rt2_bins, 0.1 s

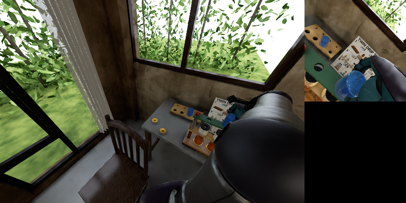R 339 -343 1113, 1 1 -100, 85 -52 0, 53, tips 15 11 124, 24 79 125, 6 79 125, -10 42 56, -22 42 51. Base. Camera 26 141 1530, 78 -11 -62, -14 -99 0

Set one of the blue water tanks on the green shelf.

0 127 128 133 128 128 128 80 128 124 128 128 133 128 128 133 128 128 128 129 128 128 128 128 128 128
